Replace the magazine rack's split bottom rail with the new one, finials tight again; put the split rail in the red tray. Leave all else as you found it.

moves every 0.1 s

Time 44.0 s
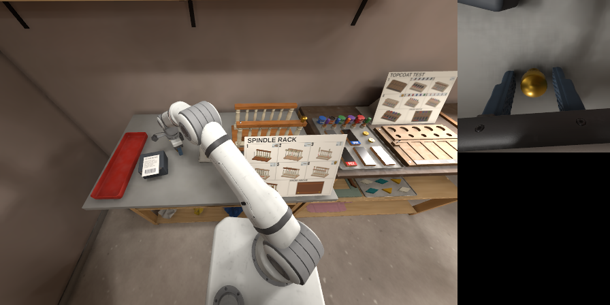C552 R428676390500600500447500585042e481570329

R500491500
R500482500
R500473500
R501464500500501500500
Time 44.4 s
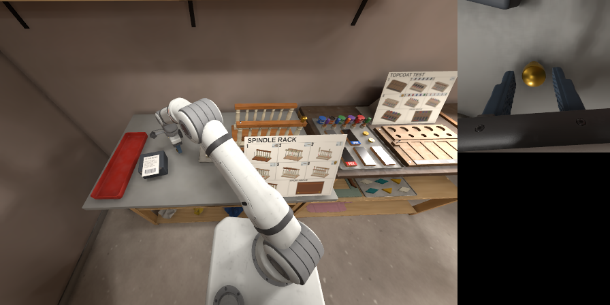C552 R428669390500600500447500585042e482566328

R509453501500505500500
R519445502500510500500
R532447503500519500500
R542454503500528500500
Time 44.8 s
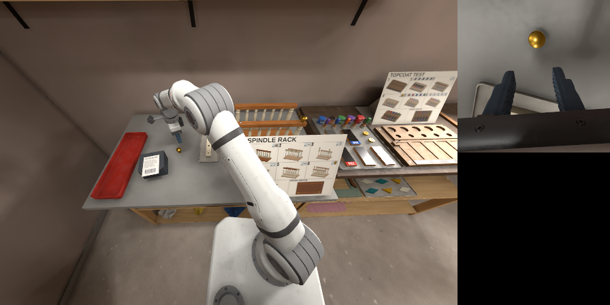C552 R436647391500600501462499592042e490553324

R549460504500535500500
R552465504500539500500
R555469503499540500500
R556472503499541499500
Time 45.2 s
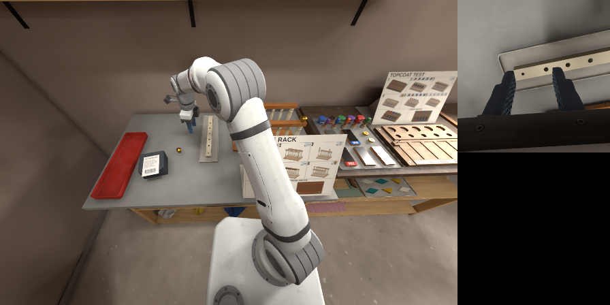C552 R459632393499600501517500598042e505539318

R557474503499541499500
R558477503500541500500
R560479502500541500500
R560480502500541499500
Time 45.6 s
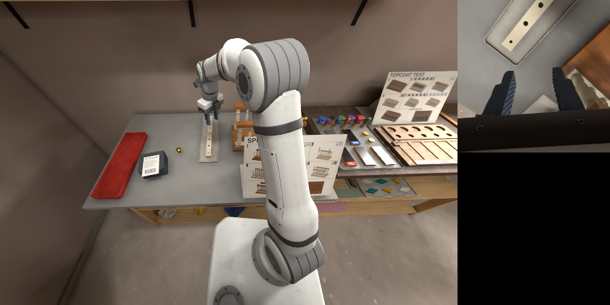C552 R485621394499600501572500569042e519530313

R560481502499541499500
R560483502499541500500
R561484502500541500500
R561485502500540499500
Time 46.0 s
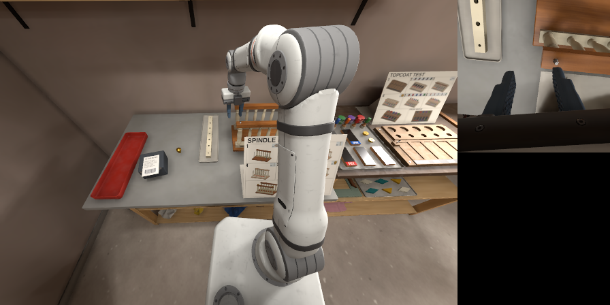C552 R511614395499600501599501514042e531525308

R561487501500540499500
R562489502500541499500
R562489502500541500500
R562491502500541500500
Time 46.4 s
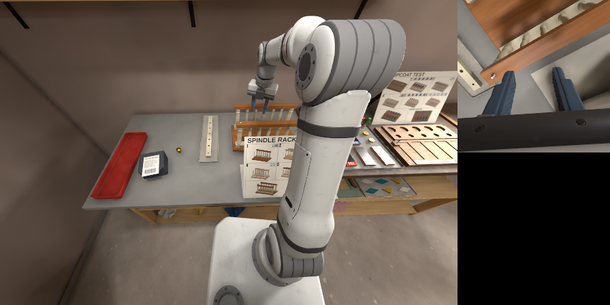C552 R538608396499600501589501454042e540523305

R562493502499541500500
R562494502499541499500
R563497503500540499500
R563500503500537499500
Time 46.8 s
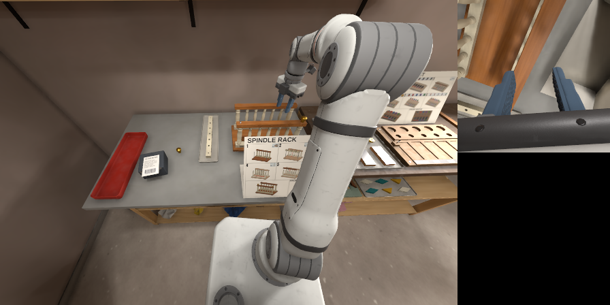C552 R566606396500600501545501411042e549525307

R562504503500530500500
R558510504500522500500
R544515504500513499500
R527518503500505499500
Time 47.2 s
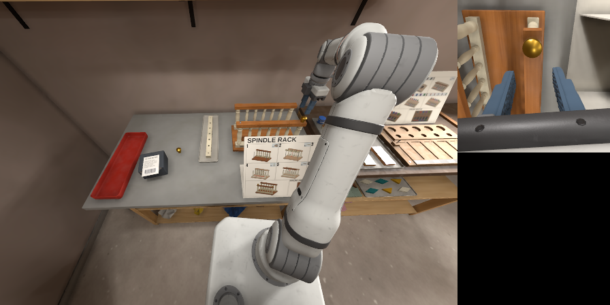C552 R590610398500600500512500401042e559529312

R511512501
hold
hold
hold
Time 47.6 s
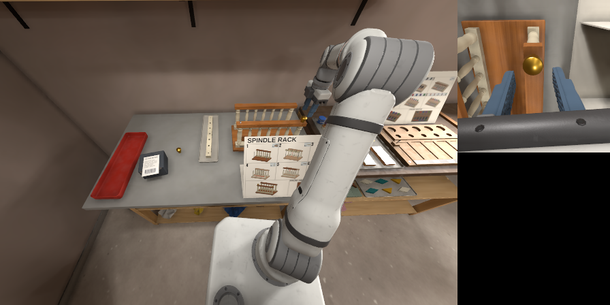C552 R593613398500600500511500401042e561530314

R500500500
hold
R500504500500506500500
R500511500500515500500
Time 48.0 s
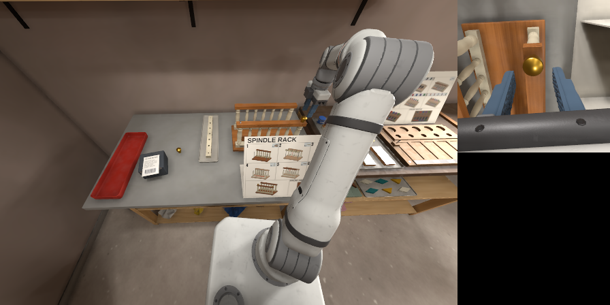C552 R593614398500600501504501400042e561530314

R500517500500524500500
R500517500500530500500
R500516501500530500500
R500517500500526500500
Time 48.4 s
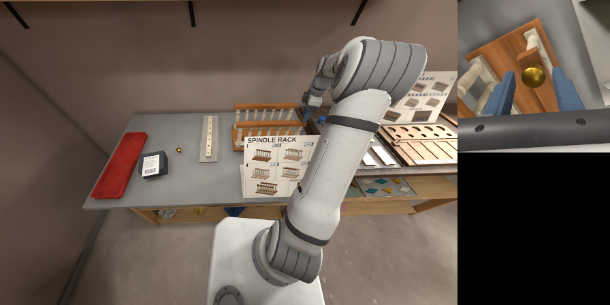C552 R593622398500600500463500407042e561532316

R500515500500518500500
R500509500500508500500
R500504500501502500460
R500501500501500500460
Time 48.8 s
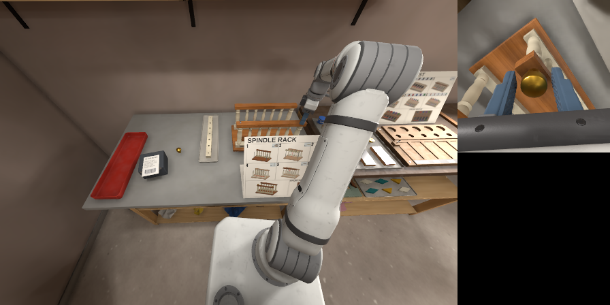C552 R593626398500600501452501412036e562533317

R500499500500500500460
R500499500
hold
hold
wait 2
